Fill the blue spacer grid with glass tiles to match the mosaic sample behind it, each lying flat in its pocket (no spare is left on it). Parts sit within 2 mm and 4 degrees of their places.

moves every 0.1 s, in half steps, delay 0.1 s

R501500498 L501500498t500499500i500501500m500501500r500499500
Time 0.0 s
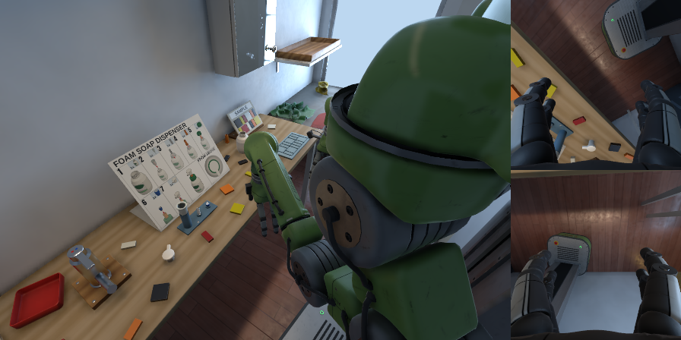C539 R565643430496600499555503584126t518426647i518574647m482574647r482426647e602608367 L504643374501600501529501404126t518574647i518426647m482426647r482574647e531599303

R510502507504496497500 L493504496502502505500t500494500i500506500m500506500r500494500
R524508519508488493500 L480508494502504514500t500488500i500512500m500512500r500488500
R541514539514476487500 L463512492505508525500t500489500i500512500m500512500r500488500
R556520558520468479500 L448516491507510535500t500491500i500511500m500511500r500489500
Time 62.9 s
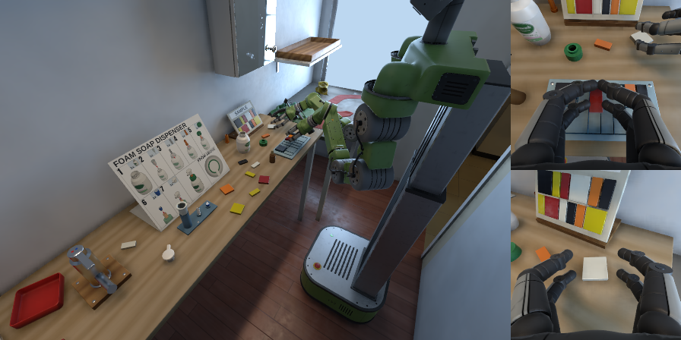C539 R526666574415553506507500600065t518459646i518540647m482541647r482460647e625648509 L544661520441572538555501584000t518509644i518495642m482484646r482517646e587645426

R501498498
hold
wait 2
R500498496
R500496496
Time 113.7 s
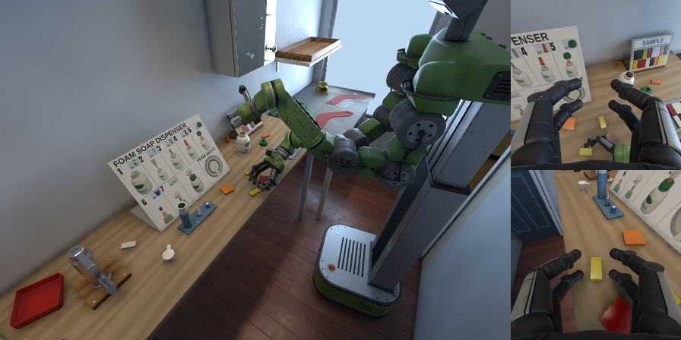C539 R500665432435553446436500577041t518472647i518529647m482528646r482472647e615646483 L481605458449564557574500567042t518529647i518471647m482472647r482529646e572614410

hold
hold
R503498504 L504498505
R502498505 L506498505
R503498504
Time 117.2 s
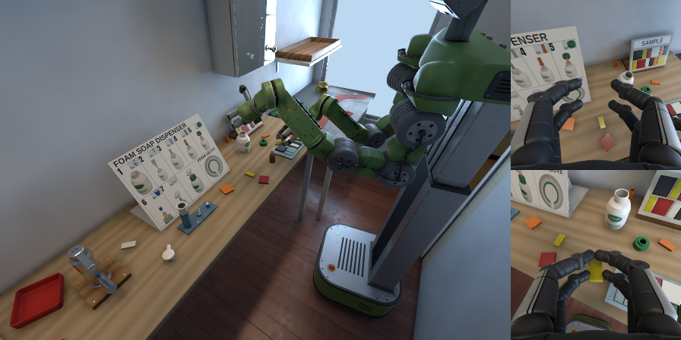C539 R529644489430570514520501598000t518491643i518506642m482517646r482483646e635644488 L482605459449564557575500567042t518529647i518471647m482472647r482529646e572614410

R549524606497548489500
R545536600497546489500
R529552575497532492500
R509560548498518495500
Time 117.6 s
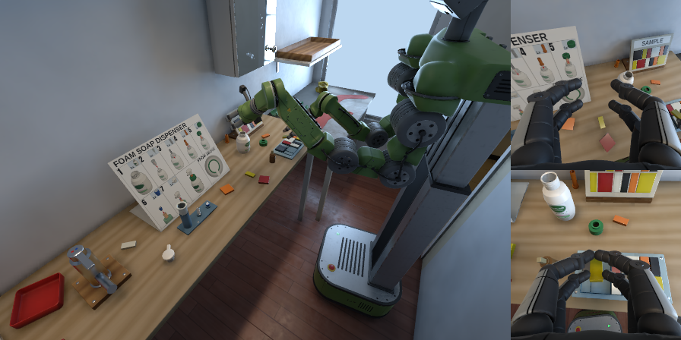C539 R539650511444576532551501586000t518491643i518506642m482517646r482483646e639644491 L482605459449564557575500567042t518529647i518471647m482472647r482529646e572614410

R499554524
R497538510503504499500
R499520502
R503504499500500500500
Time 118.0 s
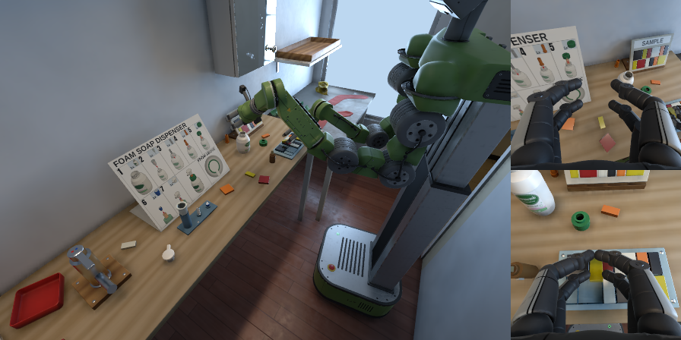C539 R539660516447577536556500583000t518491643i518506642m482517646r482483646e641646491 L482605459449564557574500567042t518529647i518471647m482472647r482529646e572614410

hold
hold
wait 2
R501500498
hold
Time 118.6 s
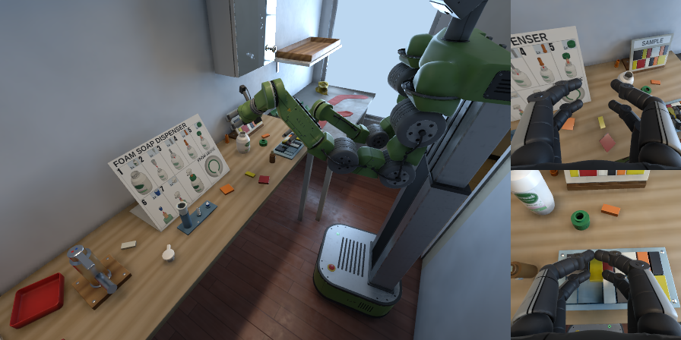C539 R539660516447577535555500583000t518491643i518506642m482517646r482483646e641646491 L482605459449564557574500567042t518529647i518471647m482472647r482529646e572614410

hold
R503500499
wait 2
R495508504
R488518510499498497500
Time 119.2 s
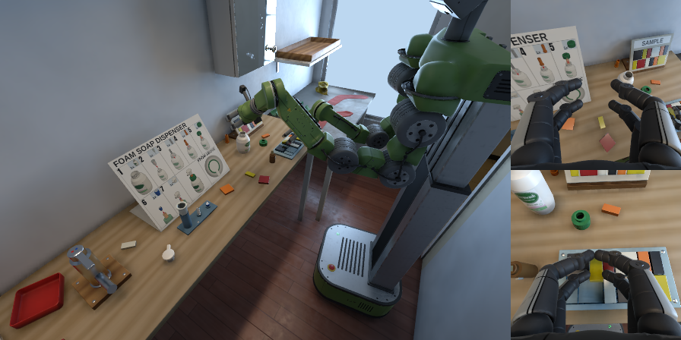C539 R539660515447577535555500583000t518491643i518506642m482517646r482483646e641646491 L482605459449564557574500567042t518529647i518471647m482472647r482529646e572614410

R489520508
R494518504
R498512504
R499508502
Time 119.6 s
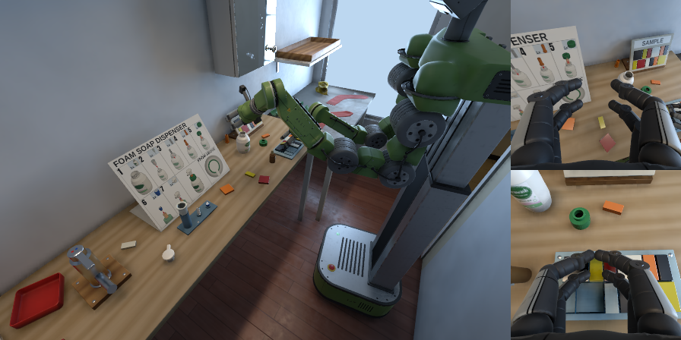C539 R537665517448578535555499584000t518491643i518506642m482517646r482483646e640647492 L481605459449564557574500567042t518529647i518471647m482472647r482529646e572614410

R499504502
R499500502
R499500502
hold
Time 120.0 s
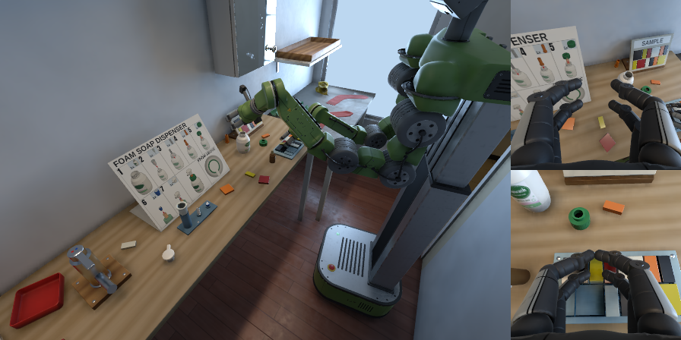C539 R536665517448578535555500584000t518491643i518506642m482517646r482484646e640647492 L482605459449564557574500567042t518529647i518471647m482472647r482529646e572614410

hold
Rt500500501
Rt500497501i500504501m500493497r500508497
Rt500491503i500511504m500500499r500500499
Rt500487503i500515505m500505501r500495501
Ri500513503m500505501r500494501
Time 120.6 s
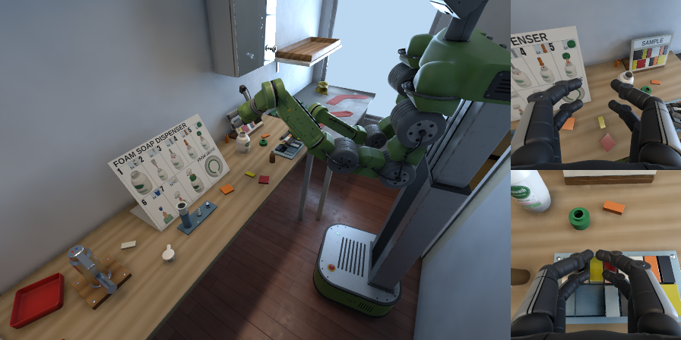C539 R536665517448578535555500584006t518488645i518510643m482518645r482483646e639647492 L482605459449564557574500567042t518529647i518471647m482472647r482529646e572614410

Rm500505501r500494501
Rm500502501
Rr500496501
hold
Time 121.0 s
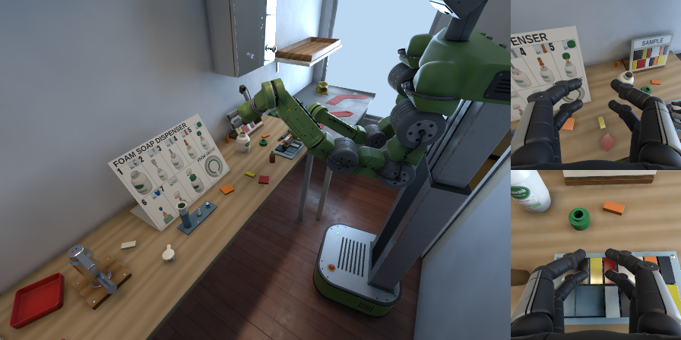C539 R536665517448578535555500584028t518478647i518522646m482523647r482478646e639647492 L482605459449564557574500567042t518529647i518471647m482472647r482529646e572614410

hold
R502482501500498500500t500494500i500505500m500506500r500492500 L514498498497496496500e500502504
R501466507499492502500i500506501m500508500r500491500 L530498495493488492500e506504510
R494462521502478505500m500506500r500495500e494496504 L544506493488480489500e513512514
R487472534504464506500i500503500m500502500r500500499 L553520493487476486500
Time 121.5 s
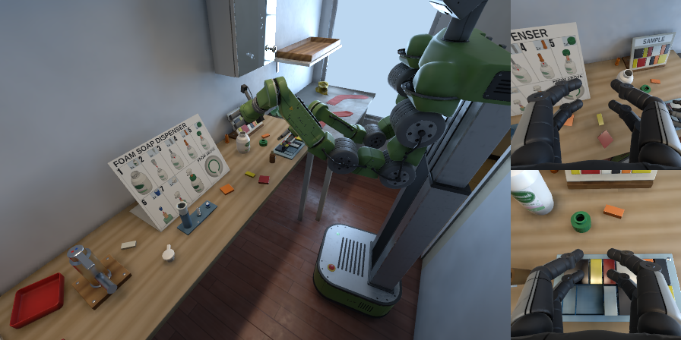C539 R536662518446578533552500585036t518473647i518526646m482527647r482471647e639646492 L484605458448567553572499570042t518529647i518471647m482472647r482529646e573614411

R478480547503452508500r500502500 L555552494486474484500
R473488556502446510500 L545582496488476485500
R473494558503444513500 L527602500490482488500
R472498560503442513500 L511610501495490493500
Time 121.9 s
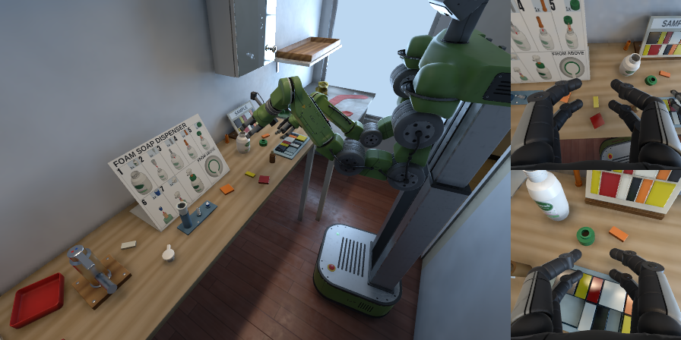C539 R531657527434574514522500598041t518472647i518528647m482529647r482471647e637646496 L495616456447577537558500582042t518529647i518471647m482472647r482529646e581620413

R470500559501442512500 L501612503498496495500
R471502557498442513500 L498610504499498497500
R471504557498442513500 L495610504
R471508557496444512500 L495606504
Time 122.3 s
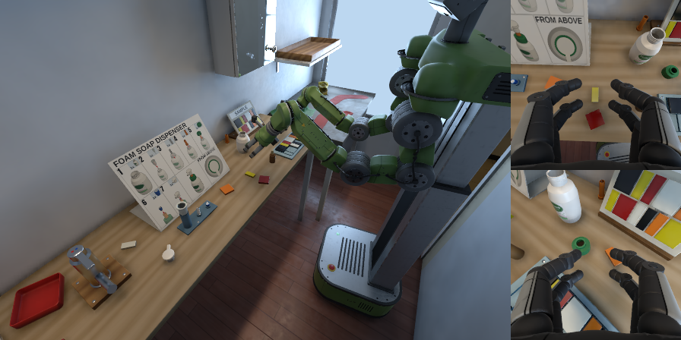C539 R524657539428568484478500598041t518472647i518529647m482529647r482471647e627644509 L495641457449580532553500585042t518529647i518471647m482472647r482529646e588630411

R472518546495452509500 L495592504500500500500
R473528531496464507500 L496574503
R480530512499480506500 L497552501
R487528498501492503500 L501534498
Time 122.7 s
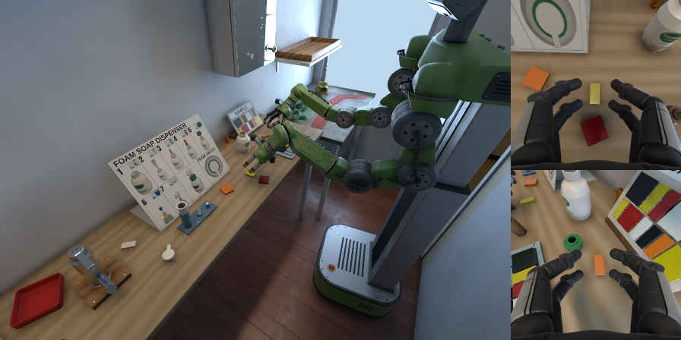C539 R517662549435562456445501583041t518472647i518529647m482529647r482471647e615635525 L494661458449580532553500585042t518529647i518471647m482472647r482529646e592638409

R496516494 L504516497
hold
hold
R501500498 L500500500
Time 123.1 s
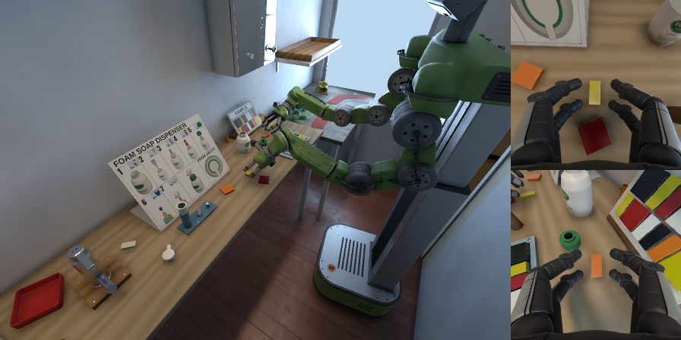C539 R516665549436561454442500581041t518472647i518529647m482529647r482471647e613635526 L494666458449580532553500585042t518529647i518471647m482472647r482529646e593640409

hold
hold
hold
R502498496 L500500496
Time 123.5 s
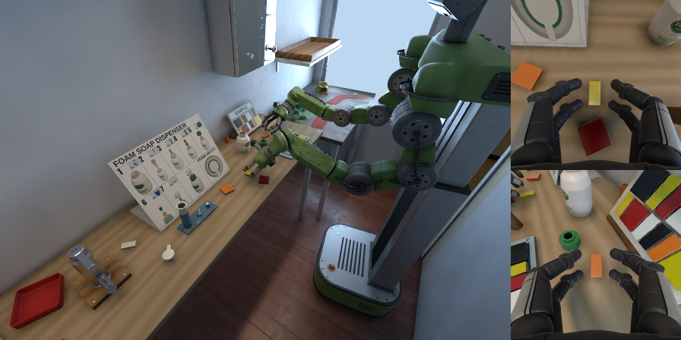C539 R515666549436561454442500581041t518472647i518529647m482529647r482471647e613635526 L494666458449580532553500585042t518529647i518471647m482472647r482529646e593640409

hold
hold
hold
R492516494t500506500i500495500m500494500r500506500e494488499 L494516504t500494500i500506500m500506500r500495500e497490501
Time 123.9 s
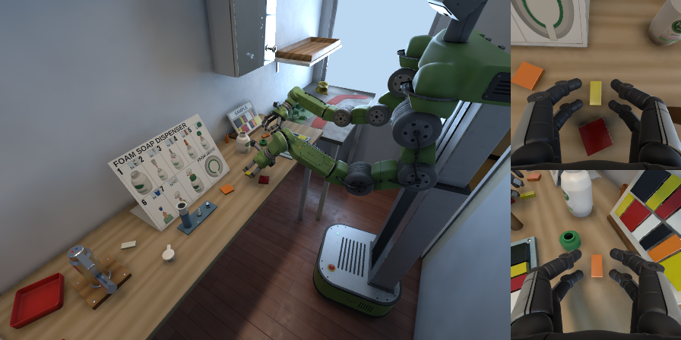C539 R515665549436562454442500581041t518472647i518529647m482529647r482471647e613635526 L494666458449580532553500585042t518529647i518471647m482472647r482529646e593640409

R485530490t500512500i500489500m500488500r500512500e492490498 L488530505500498500500t500489500i500511500m500511500r500489500e494494504
R490528493t500513500i500488500m500487500r500513500e494498499 L491526504t500488500i500512500m500512500r500488500e494502504
R499516497t500506500i500490500m500494500r500506500e498506499 L497514501t500495500i500504500m500504500r500495500
R503504499t500504500i500495500m500494500r500505500 L503504499t500495498i500507498m500507498r500494498
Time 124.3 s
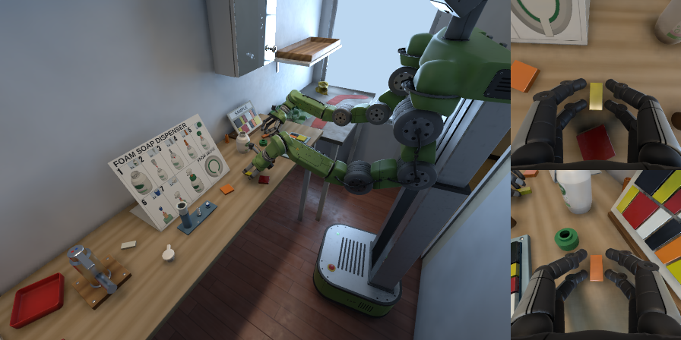C539 R513670547436561454442500581022t518482647i518520647m482520647r482481647e612634526 L492670459449580531552500585023t518519647i518480647m482480647r482520647e592639410

Rt500502499i500498499m500496498r500504498 Lt500493497i500511496m500511496r500489496
Rt500506498i500494498m500490497r500509497 Lt500491497i500513495m500514495r500487495
Rt500501500i500499500m500496499r500504499 Lr500488496
Rt500499501m500495500r500504500 Lt500497499
